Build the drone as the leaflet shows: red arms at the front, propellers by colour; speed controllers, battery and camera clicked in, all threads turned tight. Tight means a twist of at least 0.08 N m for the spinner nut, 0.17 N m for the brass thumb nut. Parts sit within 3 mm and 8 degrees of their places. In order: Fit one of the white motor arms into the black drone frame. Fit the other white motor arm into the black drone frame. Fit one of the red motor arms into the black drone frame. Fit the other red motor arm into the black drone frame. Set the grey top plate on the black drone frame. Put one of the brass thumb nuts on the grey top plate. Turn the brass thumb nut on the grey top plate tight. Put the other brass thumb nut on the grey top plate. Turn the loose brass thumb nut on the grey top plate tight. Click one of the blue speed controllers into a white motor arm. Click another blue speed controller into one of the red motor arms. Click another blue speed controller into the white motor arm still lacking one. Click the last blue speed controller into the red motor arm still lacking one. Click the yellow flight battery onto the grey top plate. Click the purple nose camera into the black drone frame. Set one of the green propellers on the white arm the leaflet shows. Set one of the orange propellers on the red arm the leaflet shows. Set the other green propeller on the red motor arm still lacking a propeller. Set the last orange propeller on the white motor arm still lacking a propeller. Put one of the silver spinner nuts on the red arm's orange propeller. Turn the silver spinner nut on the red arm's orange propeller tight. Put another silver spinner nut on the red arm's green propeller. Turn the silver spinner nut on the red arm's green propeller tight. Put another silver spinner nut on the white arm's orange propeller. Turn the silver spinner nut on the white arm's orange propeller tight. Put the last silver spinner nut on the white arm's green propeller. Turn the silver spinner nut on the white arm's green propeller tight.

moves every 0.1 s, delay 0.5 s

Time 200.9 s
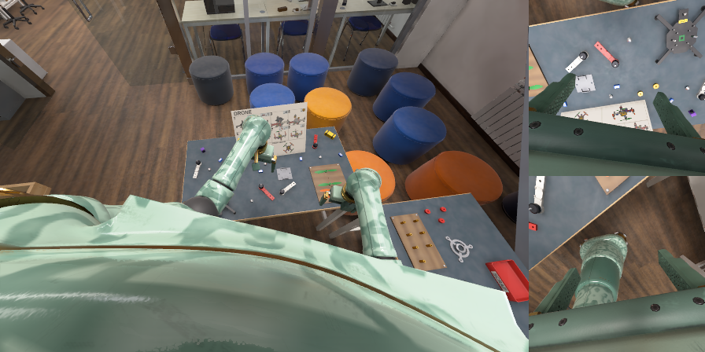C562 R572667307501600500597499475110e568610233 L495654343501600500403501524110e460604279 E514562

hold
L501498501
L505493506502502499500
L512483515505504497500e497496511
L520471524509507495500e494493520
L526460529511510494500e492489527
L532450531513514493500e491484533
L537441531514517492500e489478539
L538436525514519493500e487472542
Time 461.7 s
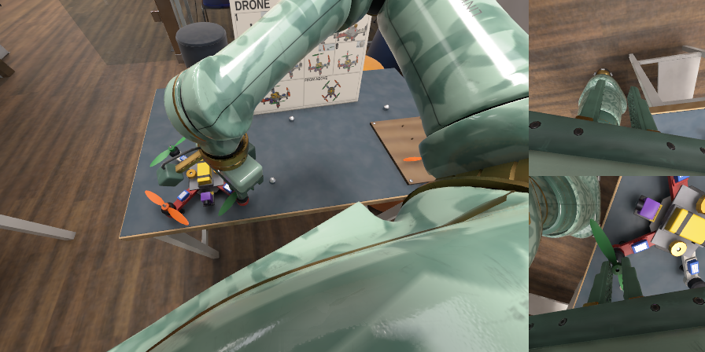C560 R486586292500600502431499572014e541514335 L378580248500600500523500597033e375534176 E471560

R500506500
R500506500
R500505500
R500505500
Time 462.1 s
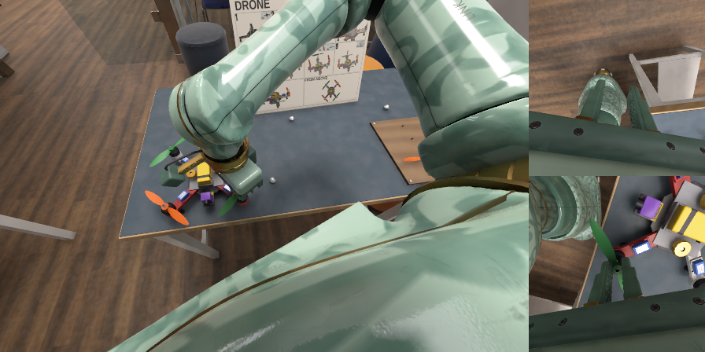C560 R486588292500600501433499574014e541516335 L378580248500600500523500597033e375534176 E471560

R500505500
R500505500
R500505500
R500506500
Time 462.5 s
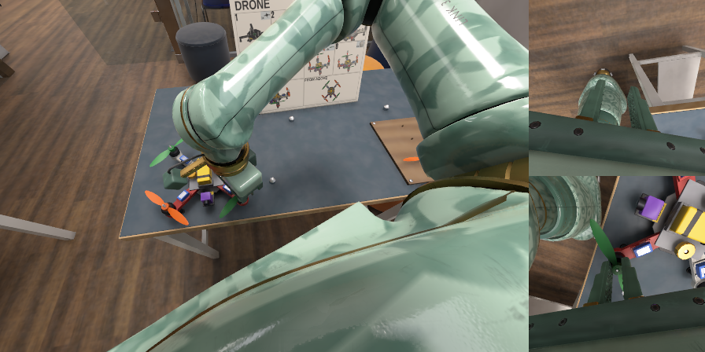C560 R486591292500600501433500574014e540517336 L378580248500600500523500597033e375534176 E471560

R500500500
hold
hold
hold
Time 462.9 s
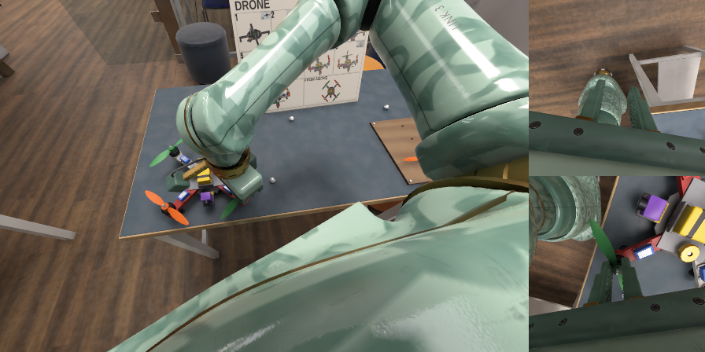C560 R486593292500600501433499574014e540519336 L378580248500600500523500597033e375534176 E471560

hold
hold
R500500500500500500513
hold
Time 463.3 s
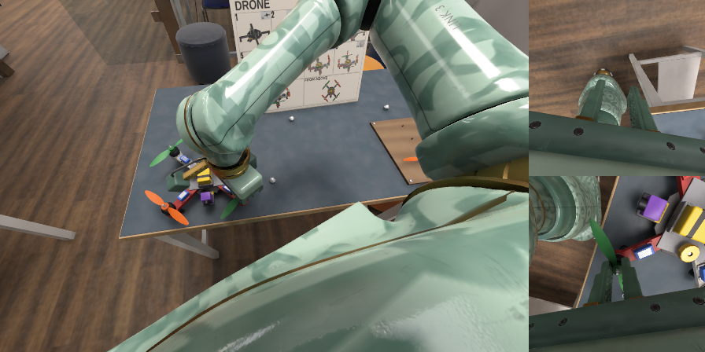C560 R486592292500600501433500574014e540519336 L378580248500600500523500597033e375534176 E471560

hold
hold
R501495501
R505483503
R513474510501501500500
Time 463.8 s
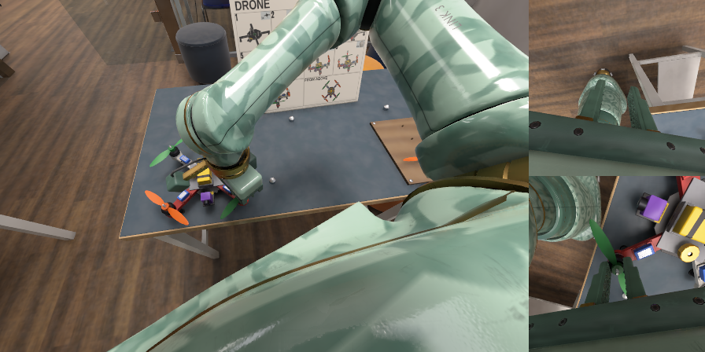C560 R486593292500600501433499574027e540519336 L378580248500600500523500597033e375534176 E471560

R529476522501502500500
R543484534500504500500
R551492540500504500500
R553497541500504500500
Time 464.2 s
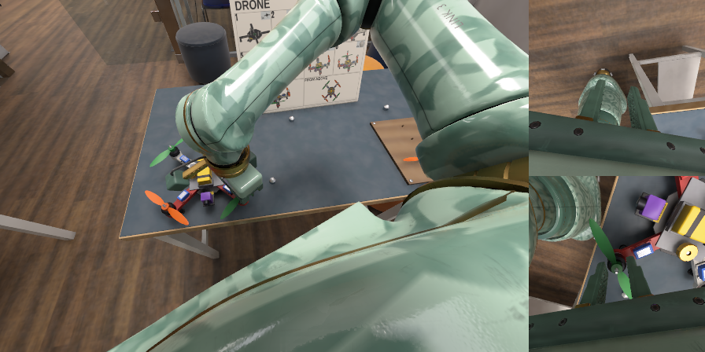C560 R486591292500600501433500574027e540518336 L378580248500600500523500597033e375534176 E471560

R553500540500504499500
R554501539500505499500
R557502535501505499500
R560502531501504499500
